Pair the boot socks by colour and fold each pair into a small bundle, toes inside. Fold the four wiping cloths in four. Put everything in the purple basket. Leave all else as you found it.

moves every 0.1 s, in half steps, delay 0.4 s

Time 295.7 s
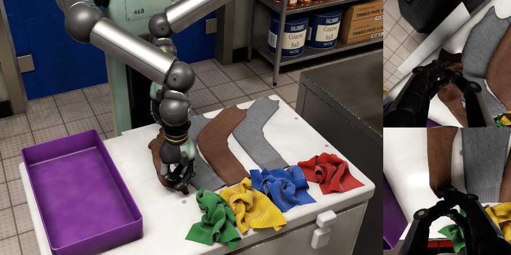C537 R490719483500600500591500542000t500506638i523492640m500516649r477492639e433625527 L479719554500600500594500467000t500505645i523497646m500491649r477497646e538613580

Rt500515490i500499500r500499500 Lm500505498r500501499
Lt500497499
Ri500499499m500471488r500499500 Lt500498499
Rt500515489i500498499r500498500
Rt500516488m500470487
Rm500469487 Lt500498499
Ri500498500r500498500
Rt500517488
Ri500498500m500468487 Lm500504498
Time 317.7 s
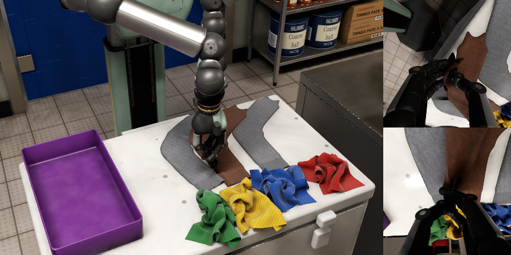C537 R511710502500600500591500542000t500505641i523494644m500515652r477494643e447616534 L515710579499600500584501446002t500508643i523495645m500489647r477494645e575606606

R522516500 L523514500
R520514499 L522514500
R518516503 L519516501
R516514502 L515516501
R513514501 L513514501
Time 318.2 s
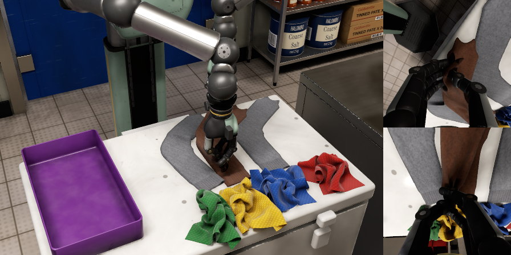C537 R519714501500600500591500542000t500505641i523494644m500515652r477494643e456621538 L523713579499600500584501446002t500508643i523495645m500489647r477494645e580608611

R510514502 L511514500
R508514501 L511514500
R506514500 L508512501e500504500
R506514502 L506512500
R503512503 L506512500
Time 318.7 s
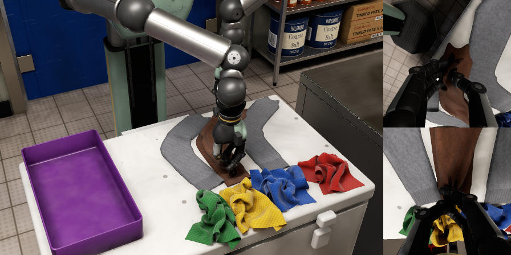C537 R524718501500600500591500542000t500505641i523494644m500515652r477494643e463626543 L529718578499600500584501446002t500508643i523495645m500489647r477494645e583612613

R503512503 L504512500
L502508501
hold
hold
hold
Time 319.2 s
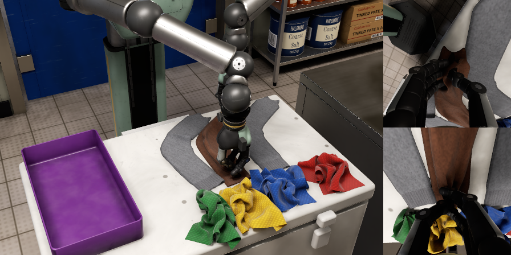C537 R527722501500600500591500542000t500505641i523494644m500515652r477494643e468631546 L532722578500600500584500446002t500508643i523495645m500489647r477494645e584614614

hold
hold
L496498500
hold
hold
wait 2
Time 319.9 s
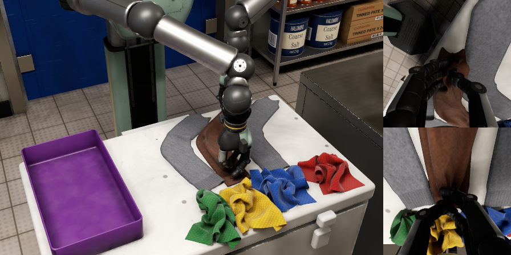C537 R528723501500600500591500542000t500505641i523494644m500515652r477494643e469632547 L532723578500600500584501446002t500508643i523495645m500489647r477494645e584615614

Rt500500499i500504501m500483492r500504501 Lt500496498i500499500m500505498r500498500
R495500502t500485503i500517503m500497495r500517503 Lt500508501i500489502m500495499r500488501
Rt500474504i500530503m500514497r500531503 Lt500521502i500480502m500483500r500480502
Rt500470504i500532502m500514497r500532502 Lt500525502i500476502m500481500r500480502
Rt500472502m500516498 Lm500483500r500483501
Rt500482500
Ri500506500
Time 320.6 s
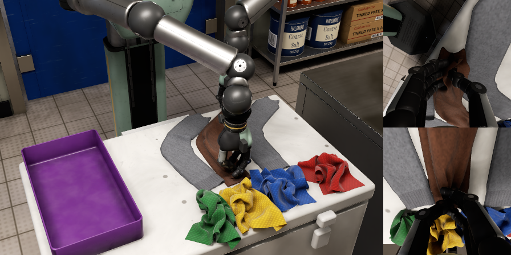C537 R528723501500600500591500542000t500499642i523502645m500513650r477502645e469633547 L532723578500600500584501446006t500511643i523490646m500487647r477489645e584615613

Ri500504500
Rt500498500
hold
hold
hold
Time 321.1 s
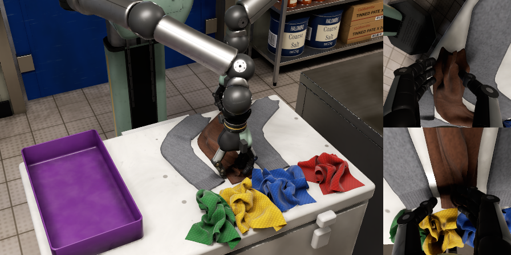C537 R528723501500600500591500542043t500469645i523529646m500530647r477530646e469633547 L532723578500600500584500446048t500533645i523469647m500468647r477469647e584615614

hold
R495500502
L497500501
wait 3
R497500503
Ri500500501 L499500502
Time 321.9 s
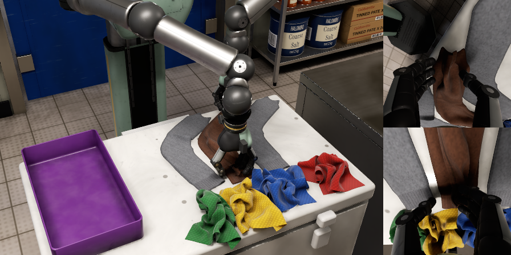C537 R528724501500600500591500542045t500468645i523531646m500531647r477530646e469633547 L532723578500600500584500446048t500534645i523469647m500468647r477469647e584615614

hold
hold
hold
hold
R496500500i500501500
L498500499
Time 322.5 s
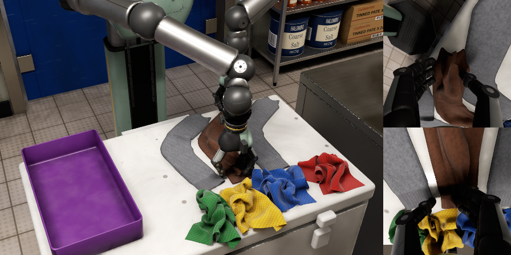C537 R528724501500600500591500542045t500468645i523530647m500531647r477530646e469633547 L532724578500600500584500446048t500534645i523469647m500468647r477469647e584615614

hold
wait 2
R492480503i500501499 L497494503
R492462503 L497490503
R493456502 L497488501
R492460503i500500501 L497490501
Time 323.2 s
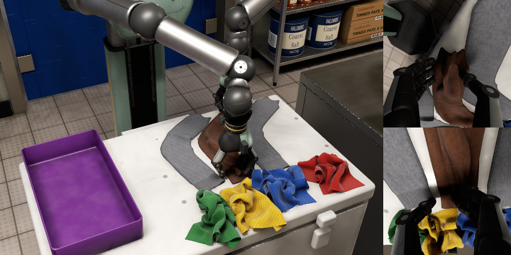C537 R528724500500600500591500543045t500468645i523530647m500531647r477530646e470634548 L532724578500600500584501446048t500534645i523469647m500468647r477469647e584615613

R490462503i500499500 L497490501
R490468503t500498500i500501500m500502500r500502500 L497492501
R489474502t500497500i500502500r500503500
R486480503m500502500
R481482499 L497498501
